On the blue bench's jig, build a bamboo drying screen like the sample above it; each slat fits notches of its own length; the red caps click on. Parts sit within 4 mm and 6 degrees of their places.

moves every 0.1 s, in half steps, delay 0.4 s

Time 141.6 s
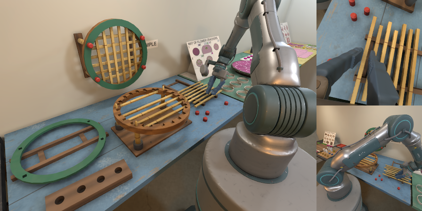C533 R573619467463586465432500573018e586500417

R501516496
hold
hold
R500496497500500500482
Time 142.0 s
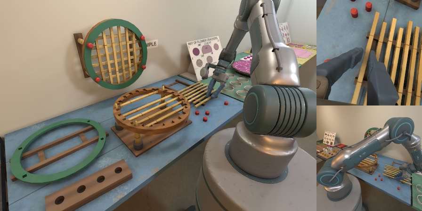C533 R574623466463587466432500573018e587503418

hold
hold
hold
hold
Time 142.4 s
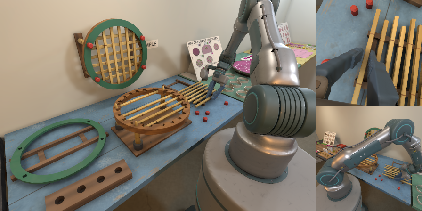C533 R574625466463587466432500573018e587504419

hold
hold
hold
R500484497
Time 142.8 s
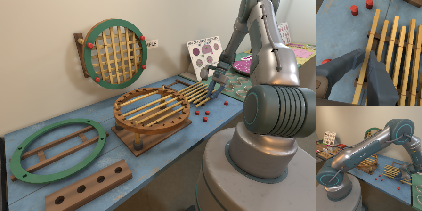C533 R574625466463586466432500573012e587504419

R497468497
R494446495
R487426491
R468408482500502500500
R446400470
R427406459
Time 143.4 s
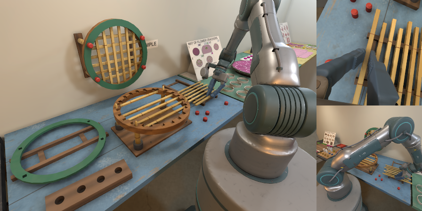C533 R574621465463587466432500573012e587502418

R414418453500500503500
R402432448500502503500
R396442445
R393452443
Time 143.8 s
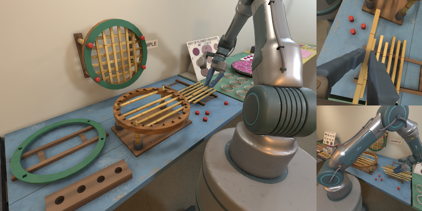C533 R565602461463587467433500574012e583490409

R391460442500502503500
R390468441
R388474439502502501500
R385480440502502501500
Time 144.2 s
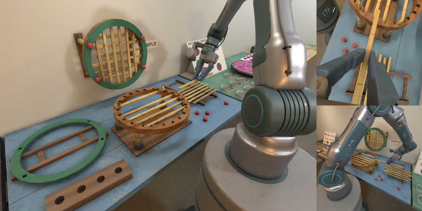C533 R544588450463587467434499575012e573477396

R385486440500502503500
R385494440500502503500
R386502439
R386514439500502503500
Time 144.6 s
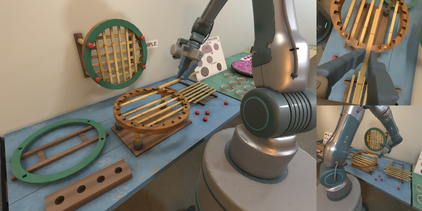C533 R523582439462587468434499575012e563470384

R392524445
R414540456500502503500
R441550468
R470544483
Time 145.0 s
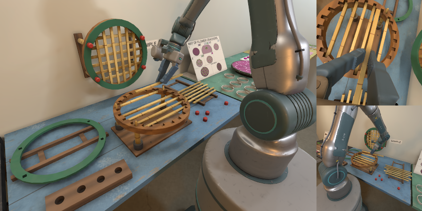C533 R496582424461587469435498576012e554467377

R491532495
R502516501
R503506500
hold
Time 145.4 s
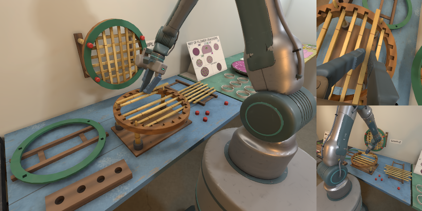C533 R480589416460587470436497577012e545469376

hold
hold
hold
R503498500
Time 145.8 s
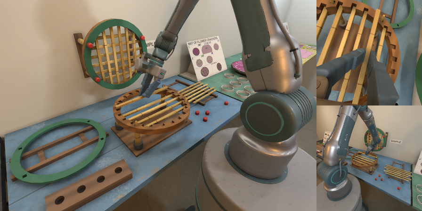C533 R479594415460586470436497577012e543471379

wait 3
R502504501502500501500
R500510503
R500512500502498501500
R501508498
R501508498
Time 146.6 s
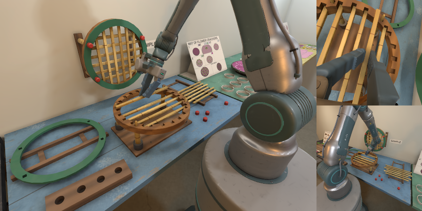C533 R479594415460586470436497577012e543471379

R501508498
R501512498
R501514498
R501514498500500500500
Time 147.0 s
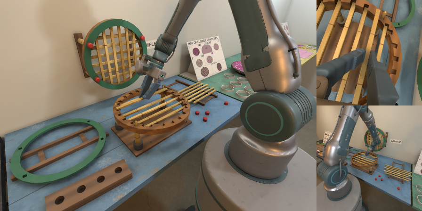C533 R479596416459586470435496576012e542472380

R501514498
R501516498
hold
hold
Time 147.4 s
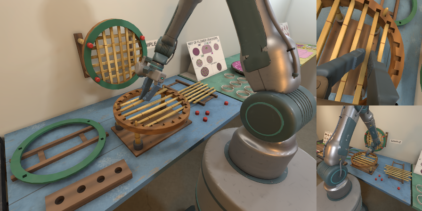C533 R479599416459587471436496576012e541473381

hold
R501500496
R500486497
R501472498
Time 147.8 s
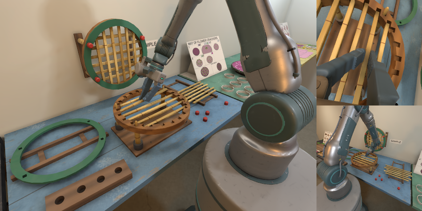C533 R479599416459587471435496576012e541474382

R503464497
R503476497
R501490498
hold
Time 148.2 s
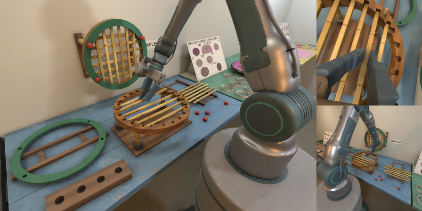C533 R478598416460587470436496576012e541473381

hold
R501504498495502506500
R501508498491502511500
R501510498
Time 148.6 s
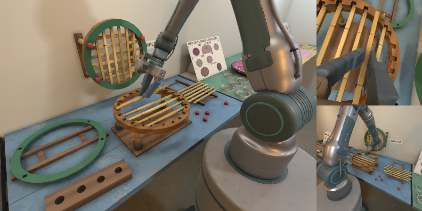C533 R479594416459587471436496576012e543471379

R501508498499500504500
R500508497
R501510498
R501512498
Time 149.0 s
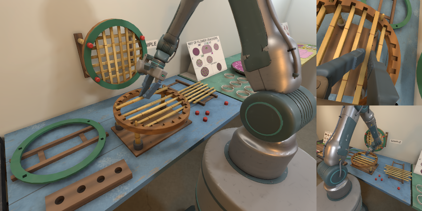C533 R479596416456584468436496577012e543473381

R501514498
R501514498
R501512498
R501506498
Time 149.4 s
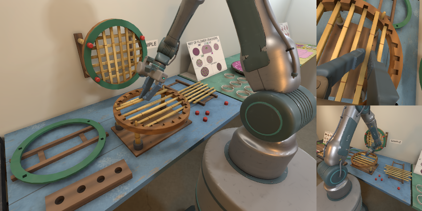C533 R479598416455583467436495577012e542474383

hold
hold
R501498498500500500510
R501498498500500500503
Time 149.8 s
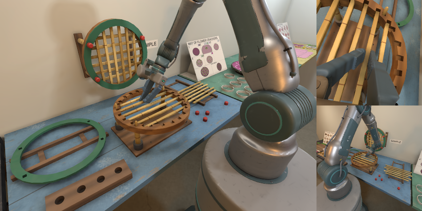C533 R479601416455583468436495577012e541475385

hold
R500494500
R500490500
R500478500
R501464498
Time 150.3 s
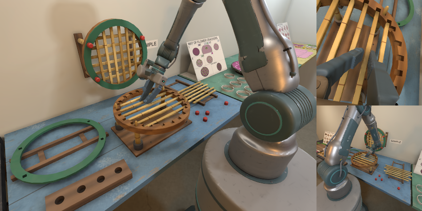C533 R479602416455583467436495577016e541476385

R504446501
R515436507
R540436524
R567446539500498497500
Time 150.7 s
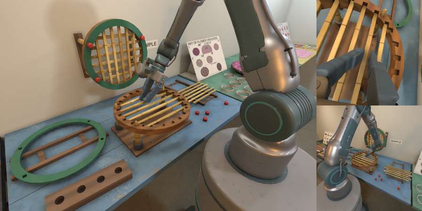C533 R478600416455583467436496577015e542475384

R587464552
R599484559500498497503
R604500563
R604510564500498497500
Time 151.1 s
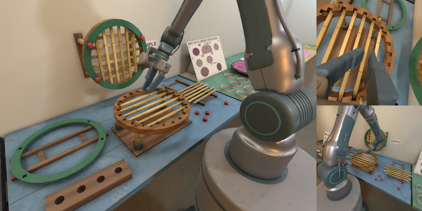C533 R484586420455583468436495577015e547470379

R605518562501498496500
R603522561501498496500
R602524563501498496500
R600528561501498496500
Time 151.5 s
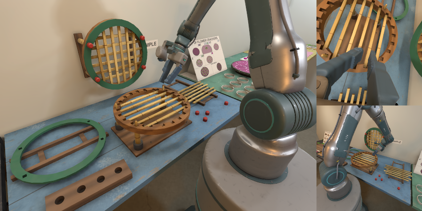C533 R505583433456584467435496576018e556470382

R600532561501498496500
R600534559501496496500
R600538559
R597540560501498496500
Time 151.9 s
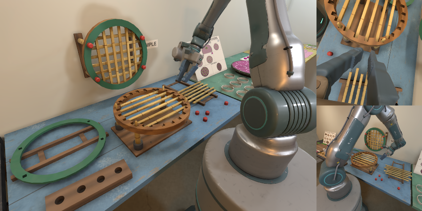C533 R528588447459585467435498576018e564475392

R595542559
R591544554
R576544544501498499500
R556540534
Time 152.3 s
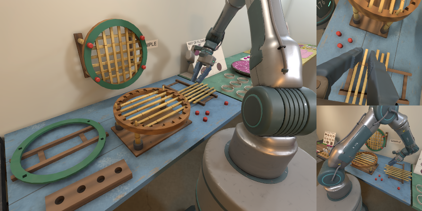C533 R549596461461586466433499574018e573484404

R529532518
R512524505
R501514499
R500502497501500499500
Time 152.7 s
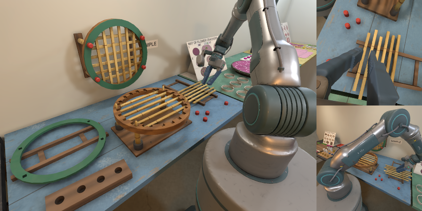C533 R566604471462586466432500574018e582496414

hold
hold
R499498499
hold
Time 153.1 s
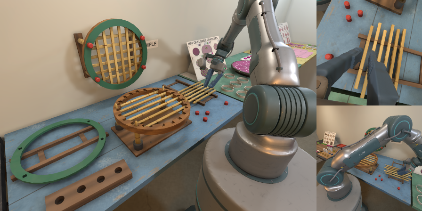C533 R570610474463586466432500573018e585501417

R495504493
R490516488
R487532488
R490546491
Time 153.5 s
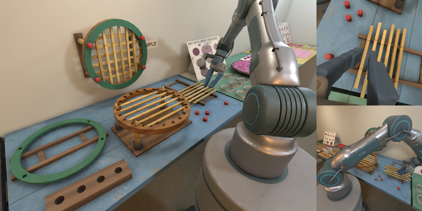C533 R570610474463586466432500573018e584501417

R494546492
R497532494
R503518494
R505512491
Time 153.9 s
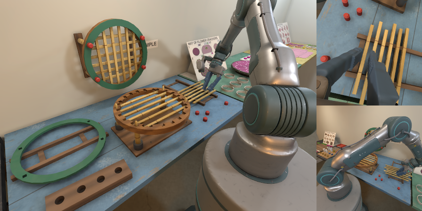C533 R568615472463586466432500573018e584502418

R507512490
R505514494
R503512497
hold
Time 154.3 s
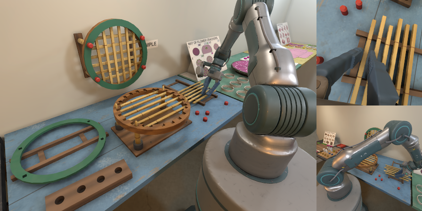C533 R568622472463586466432500573018e584506420

R499498499
R499496499501500499482
hold
R500498497
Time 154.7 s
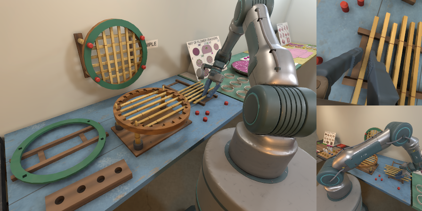C533 R569625471463586466432500573018e585507421

hold
hold
hold
R500486497
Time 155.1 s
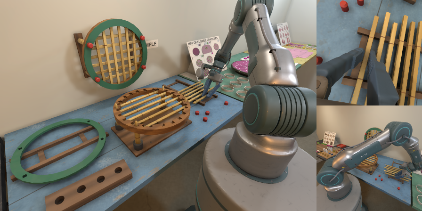C533 R569625471463587466432500573015e584507421

R498470496
R497450489
R492434476500496500500
R478424450499486501500
R465422426499478501500
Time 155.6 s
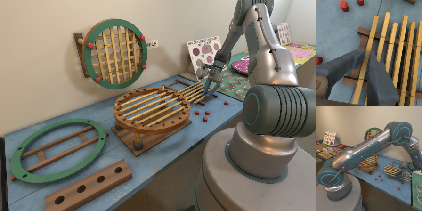C533 R569625471463587466432500573012e584506421

R455430410500468500500
R448438404500460500500
R440446402498458501500
R434452402498458501500
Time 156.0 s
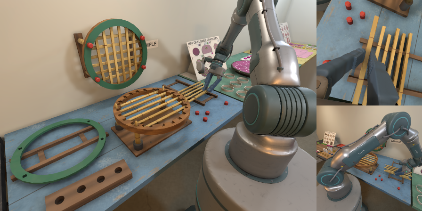C533 R567612466465587465429499570012e582496414

R429456404498456501500
R424460405498456501500
R421466408498456501500
R417468411499458502500
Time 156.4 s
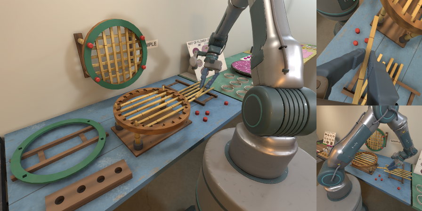C533 R556599446475587458413499549012e573481401

R412472417498458502500
R410476420498458502500
R405480423498458502500
R401482427498458502500
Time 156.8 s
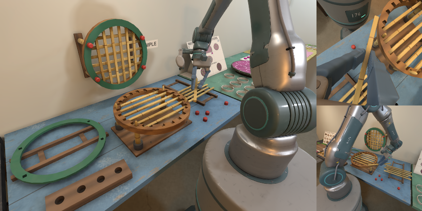C533 R540591426490587452402499519012e562472387

R398484433498458502500
R394488439498458502500
R391494445497458503500
R389500449499458504500
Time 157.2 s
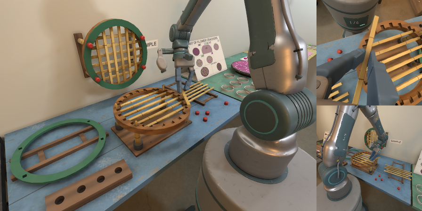C533 R521586409505587451401499487012e551468377

R388510455499464502500
R392518462499470502500
R413532472498482503500
R438540483498492503500
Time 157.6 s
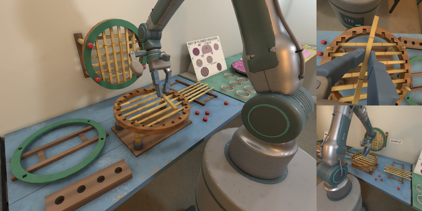C533 R498583396520586454410498457012e537470371

R469538493
R490530497502498501500
R501516498
hold
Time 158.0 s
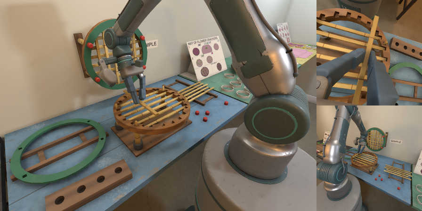C533 R476587387530586459422498438012e522477370

R502498501
hold
hold
hold
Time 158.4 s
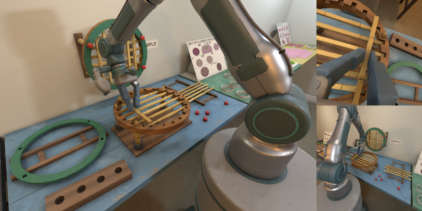C533 R472594386530586460423497436012e517481371

hold
hold
R504496501
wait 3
R504506495497500503500
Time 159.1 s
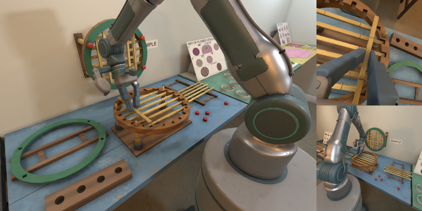C533 R472594387530587460423497436012e516481371

R504512493498500506500
R504512495498500506500
R503508497
R503508500
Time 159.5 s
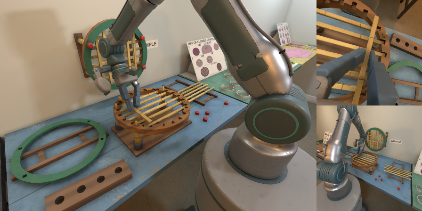C533 R472594387530587460423497436012e517481371

R503508500
R503508500
R504508498
hold
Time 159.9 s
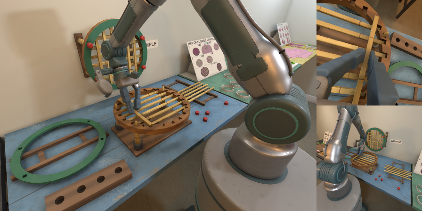C533 R472597386527587459423494436012e517481372

R501500498
hold
hold
R503498500500500500510
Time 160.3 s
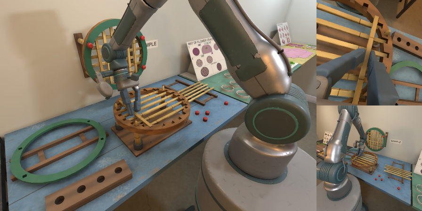C533 R472599386527587458423494436012e516482372

R503498500500500500503
R503496500
R501494498
R501490498
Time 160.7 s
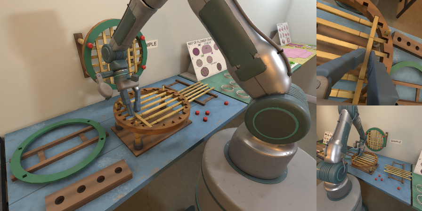C533 R472600386527587458423494436012e516483372

R501476498
R504462501
R518450513500502500500
R536448532500506500500
